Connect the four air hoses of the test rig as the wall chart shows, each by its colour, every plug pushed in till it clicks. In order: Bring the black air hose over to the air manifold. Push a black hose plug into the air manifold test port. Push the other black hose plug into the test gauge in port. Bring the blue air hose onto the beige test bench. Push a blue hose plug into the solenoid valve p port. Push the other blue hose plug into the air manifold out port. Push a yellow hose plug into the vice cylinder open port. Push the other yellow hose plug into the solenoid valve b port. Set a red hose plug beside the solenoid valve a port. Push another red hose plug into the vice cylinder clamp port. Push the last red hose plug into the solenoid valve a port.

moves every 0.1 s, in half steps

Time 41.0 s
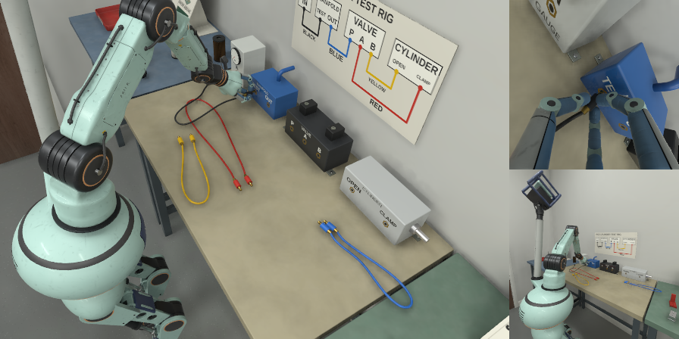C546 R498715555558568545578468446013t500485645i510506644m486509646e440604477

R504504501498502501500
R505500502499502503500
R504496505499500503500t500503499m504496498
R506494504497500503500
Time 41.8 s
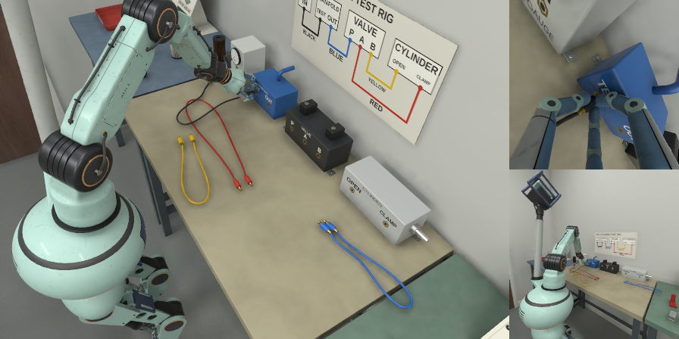C546 R500715556557570543578469446012t500485645i510506643m486508646e441605477

Rt500503499m504498498
R501500502t500501500i502501501m503497498
Ri501500501
hold
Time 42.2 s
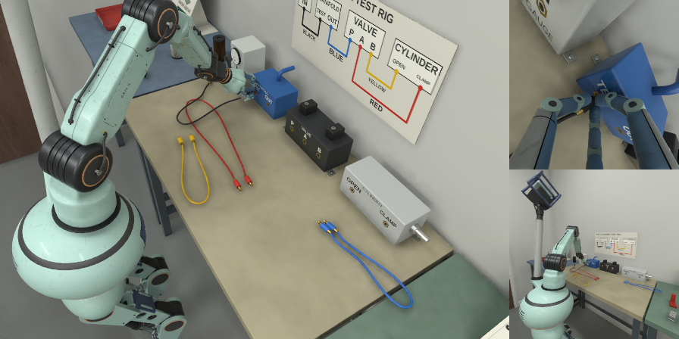C546 R501714556557570543578469446009t500487645i509505643m488508645e441605477

Rt500499500i502501501m501498499
Rt500496501i505503502m498500501
Rt500494501i508505502m495502501
Ri508505502m495502501
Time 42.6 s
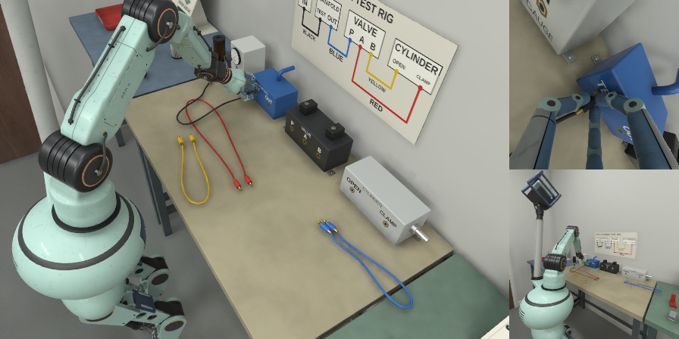C546 R501714556557570543578469446013t500483646i510506644m487508646e441605477

Ri509505503m495502501
Ri510506504
R500500500499502498500i511506504m499500500
R497502497502504493500i511506504
